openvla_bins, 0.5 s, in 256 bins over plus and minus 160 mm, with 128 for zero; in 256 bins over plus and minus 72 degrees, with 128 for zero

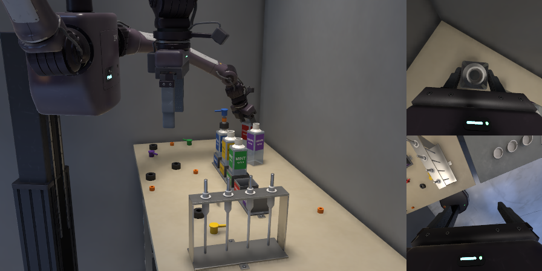R -56 -43 763, -1 96 30, -8 29 -95, 110. L 216 -44 1853, 38 74 55, 63 23 -74, 60. Base. Camera 634, 1 -96 -29

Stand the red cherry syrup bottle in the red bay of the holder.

128 128 128 128 128 128 255 130 105 121 128 129 128 123 128 128 128
